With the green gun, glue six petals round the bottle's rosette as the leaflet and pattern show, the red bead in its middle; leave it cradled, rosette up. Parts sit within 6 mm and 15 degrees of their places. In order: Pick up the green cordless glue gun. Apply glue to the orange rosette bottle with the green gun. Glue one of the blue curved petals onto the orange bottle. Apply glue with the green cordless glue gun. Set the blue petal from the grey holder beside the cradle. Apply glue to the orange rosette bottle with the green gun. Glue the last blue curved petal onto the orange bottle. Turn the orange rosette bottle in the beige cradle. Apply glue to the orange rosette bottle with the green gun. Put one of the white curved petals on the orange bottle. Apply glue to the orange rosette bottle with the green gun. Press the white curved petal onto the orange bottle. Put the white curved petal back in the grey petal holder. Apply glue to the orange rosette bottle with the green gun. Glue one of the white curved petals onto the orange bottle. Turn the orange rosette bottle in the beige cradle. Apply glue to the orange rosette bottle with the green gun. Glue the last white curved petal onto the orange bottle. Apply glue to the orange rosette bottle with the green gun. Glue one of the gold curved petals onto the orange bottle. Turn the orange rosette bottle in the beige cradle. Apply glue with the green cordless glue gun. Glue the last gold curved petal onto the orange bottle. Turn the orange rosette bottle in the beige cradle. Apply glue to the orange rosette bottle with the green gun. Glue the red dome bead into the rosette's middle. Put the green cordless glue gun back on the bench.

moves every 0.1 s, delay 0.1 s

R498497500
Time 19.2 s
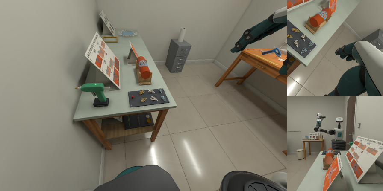C547 R579523305500600500468500595096t515488623i521606624m504606625r487607622l472604602e626533243

R499496505500500501500
R500495514501499504500
R501496527501498507500
R502498539501497509500
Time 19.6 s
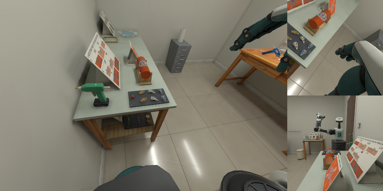C547 R579522308496600501467498594096t515488623i521606624m504606625r487607622l472604602e626534245

R503504549500498511500e493517535
R502509554499499512500e488527546
R500517559497499514500e480537558
R496528565495500514500
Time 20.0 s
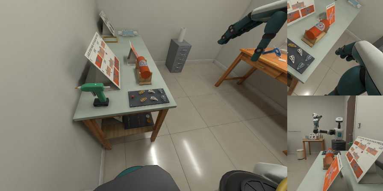C547 R580525328480598500465493593096t515488623i521606624m504606625r487607622l472604602e623542261

R491542569492500514500
R484556568489501513500
R478565563487501511500
R475566550487501509500
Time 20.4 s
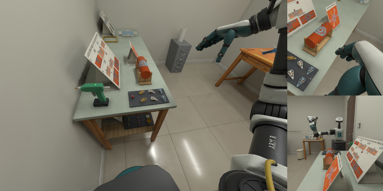C547 R576543354461591488466498594096t515488623i521606624m504606625r487607622l472604602e610559283

R474559537488500506500
R478547524491500504500
R482534514493500502500
R491517506
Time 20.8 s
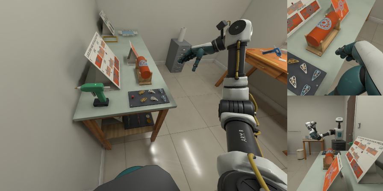C547 R567566367453584473465510593096t515488623i521606624m504606625r487607622l472604602e596572295

R496505501
hold
hold
hold
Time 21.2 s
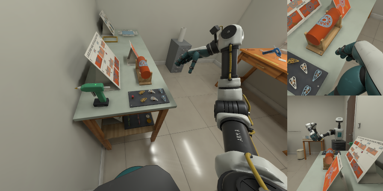C547 R566569369453584472466512593096t515488623i521606624m504606625r487607622l472604602e593575296

hold
R499497498
R499496497
R499496497
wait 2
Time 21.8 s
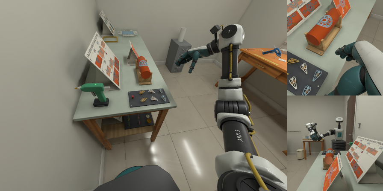C547 R565568368453584472466512593096t515488623i521606624m504606625r487607622l472604602e593574296

R500501497502503495500
R501505495504507487500
R504513491509515477500
R505518488513521470500
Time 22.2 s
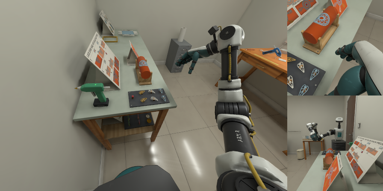C547 R566570368459588476471512595096t515488623i521606624m504606625r487607622l472604602e594576295

R507521486517523469500
R506521486519521473500
R506519487519517479500
R504515489516512485500
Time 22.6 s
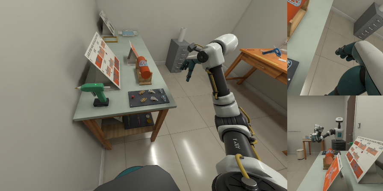C547 R570579365493600503502497600096t515488623i521606624m504606625r487607622l472604602e597587286

R503508493510507490500
R501503497
hold
hold
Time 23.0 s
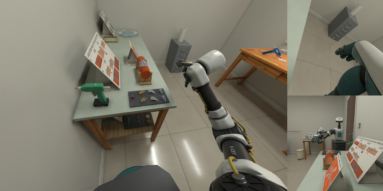C547 R572583363510598519512480597096t515488623i521606624m504606625r487607622l472604602e597595280

hold
hold
R499494499e501496499
R499489498e499493499
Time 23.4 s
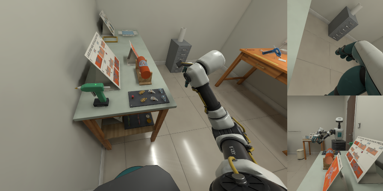C547 R572583363510598518512481597096t515488623i521606624m504606625r487607622l472604602e597595280

R499482498501500500500e495488499
R499478498e492486499
R499474499e490483500
R499471499e488481502
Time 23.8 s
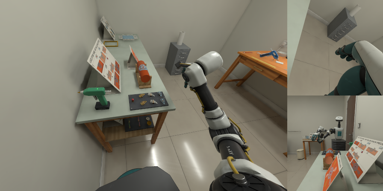C546 R571583366510598519512480597096t515488623i521606624m504606625r487607622l472604602e594598284

R499472499e489480501
R499474499e491480500
R499476499e493480499
R499477499e494480498
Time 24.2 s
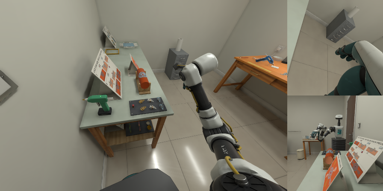C544 R569583371509598519511480597096t515488623i521606624m504606625r487607622l472604602e587601290

R499477499e494480497
R499476499e495478497
R499475499e495477498
R499476499e496478497
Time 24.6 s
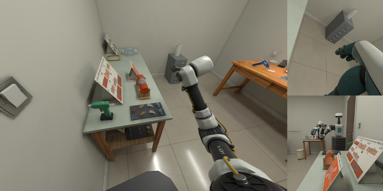C542 R568585375510598519511480597096t515488623i521606624m504606625r487607622l472604602e582603293

R499477499e496478498
R499478499e497479497
R498476499e497478498
R499477499e498477497
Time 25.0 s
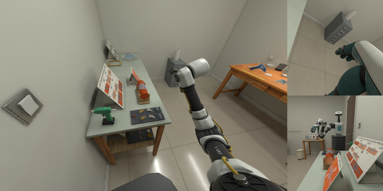C540 R566586378510598519511480597096t515488623i521606624m504606625r487607622l472604602e578605296

R499477499e499477497
R499478499e499477497
R499476499e499477498
R499477499e500477498
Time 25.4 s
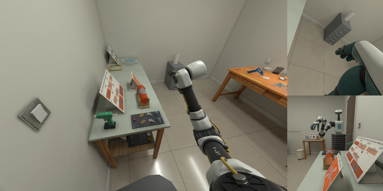C539 R565587381510598519511480597096t515488623i521606624m504606625r487607622l472604602e575606299

R499477499e500478498
R499478499e501478498
R499479499e501478498
R499479498e501478497
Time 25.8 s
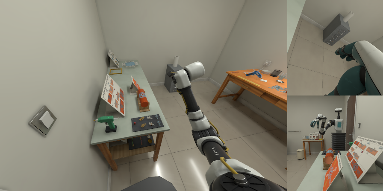C538 R565588383510598519511480597096t515488623i521606624m504606625r487607622l472604602e573606300

R499480498500500500500e502479496
R499484499e503480495
R499489499e503486496
Re504492497
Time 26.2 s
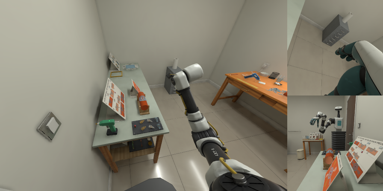C538 R564590384510598518511480597096t515488623i521606624m504606625r487607622l472604602e573607300

hold
R499497499500500500500
hold
hold
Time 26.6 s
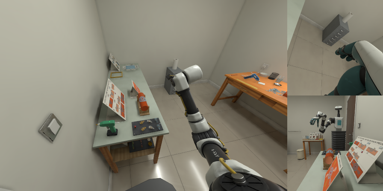C538 R564591384510598518511481597096t515488623i521606624m504606625r487607622l472604602e573607299

hold
B500500502
B500499509
B501499519
B501498529
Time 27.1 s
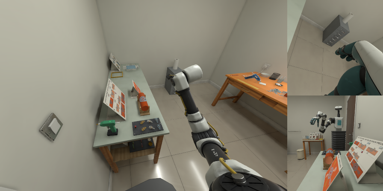C538 R564591384509598518511481597096t515488623i521606624m504606625r487607622l472604602e573607300

B502497540
B502496550
B503496557
B503496565
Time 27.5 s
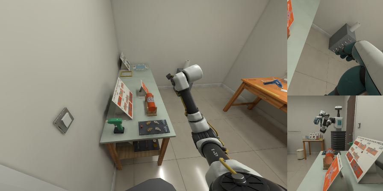C538 R564591384509598518511481597096t515488623i521606624m504606625r487607622l472604602e573607300

B503495570
B503495576
B504494579
B504494580
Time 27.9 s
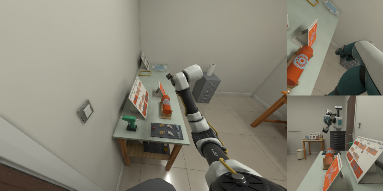C538 R564591384509598518511481597096t515488623i521606624m504606625r487607622l472604602e572607300

B504495580
B503495579
B503495577
B503495572
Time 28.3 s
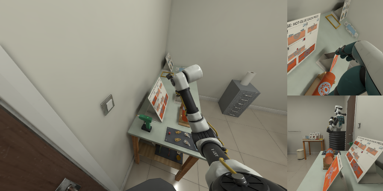C538 R564591384510598518511481598096t515488623i521606624m504606625r487607622l472604602e572607299

B503495566
B503495559
B503496552
B502497543
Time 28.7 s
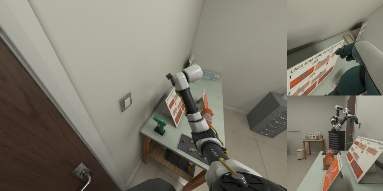C538 R564591384510598518511481597096t515488623i521606624m504606625r487607622l472604602e573607300

B501498532
B501499522
B500499511
hold
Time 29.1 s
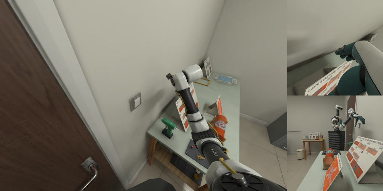C538 R564591384510598518511481597096t515488623i521606624m504606625r487607622l472604602e572607299

hold
hold
hold
hold
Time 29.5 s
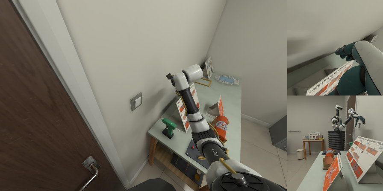C538 R564591384510598518511481597096t515488623i521606624m504606625r487607622l472604602e573607300

hold
hold
R499499497t500501500i500499500m500499500r500499500l500499500
R499505492500504502500t500512501i500488501m500488500r500488500l500491505
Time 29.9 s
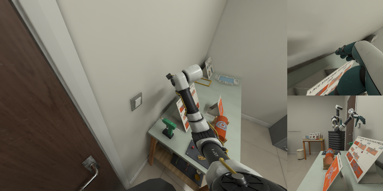C538 R564591384510598518511481597096t515488623i521606624m504606625r487607622l472604602e573607300

R498514485500508506500t500511501i500487501l500492504
R497529475499514511500t500513501i500488501m500488500r500489500
R496543465499519514500t500506500i500495500m500495500l501495502
R496553458499522516500t500504500i500497500m500495500r500495500l500497501
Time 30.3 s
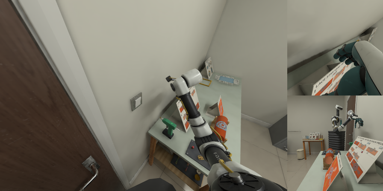C538 R564597379504598517522482596078t515500624i521592626m504594625r488595622l472594607e577610294

R495558456500523518500t500510500i500496500
R495559458501521518500t500501500i500499500
R495560461500520517500
R495555469500516514500
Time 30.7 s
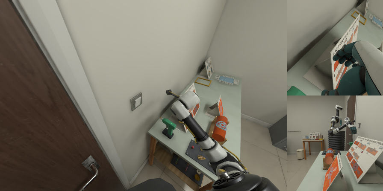C538 R561620363486597519553491584066t515508625i521588626m504590625r488590622l473588609e588618272

R494546479500512510500i500501500
R495532490500506506500
R495518497
R497507501
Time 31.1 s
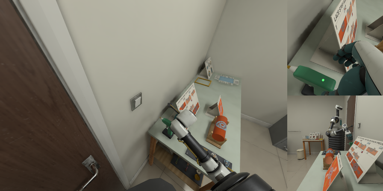C537 R559639354475594523568500574070t515504624i521589626m504589625r488590622l473588609e587624256

hold
hold
R499498500500501500500
hold
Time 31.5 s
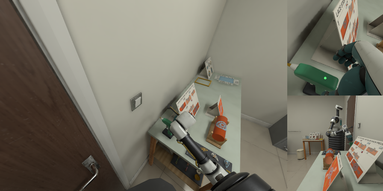C538 R559641354475594523568500574070t515504624i521589626m504589625r488590622l473588609e585625255

hold
R497503502
R495508504500501500500
R493515505500502500500
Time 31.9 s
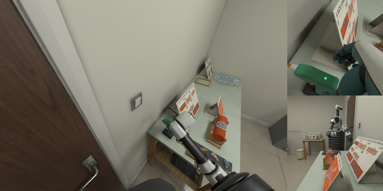C538 R558642354475594523568500573070t515504624i521589626m504589625r488590622l473588609e584626255

R492519506500503499500t500505500i500495500m500494500r500494500l499498500
R492522507i500490500m500490500r500490500l499498500
R492522506t500505500m500495500r500495500l499499499
R494518504t500505500i500496500m500495500r500495500l499502499
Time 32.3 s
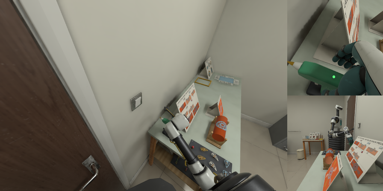C538 R556650357476594524570500571059t515508624i521582626m504582625r488583622l473583611e574631255

R495513503t500504500i500499500l499503498
R497506502t500499500m500499500l499502498
Rt500507500i500496500m500498500l500499498
Rt500502500i500499500m500499500l500502498
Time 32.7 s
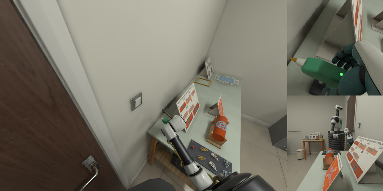C538 R555655358476594524570500571054t515511624i521580626m504580625r488580622l473583610e569633254

R499499499t500508499i500496499m500497499r500494500l500493499
Rt500504500i500495500m500495500r500495500l500496500
Rt500504500i500495500m500495500r500495500l500495500
Rt500503500i500496500m500496500r500495500l500495500
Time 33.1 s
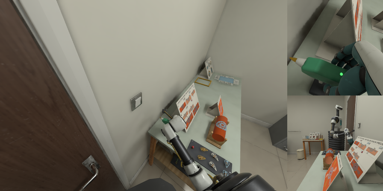C538 R555655358476594524570500571042t515518624i521574625m504576625r488575622l473578609e569633254

Rt500504500i500495500m500495500r500495500
Ri500495500m500495500r500495500l500495500
Rt500504500i500495500m500495500r500495500l500495500
Rt499504500i500495500m500495500r500495500l500495500
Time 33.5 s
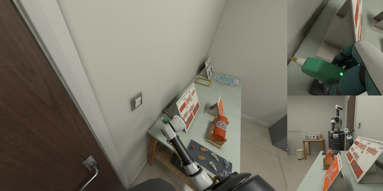C538 R555655358476594524570500571032t516522624i521569625m504570625r488569622l473573609e569633254

Ri500499500m500495500r500495500l500495500
Rt500499500m500498500r500500499l500495500
Rt501511497i500494498m500499499r500498499l500495500
Rt502523494i500488497m500496498r500497499
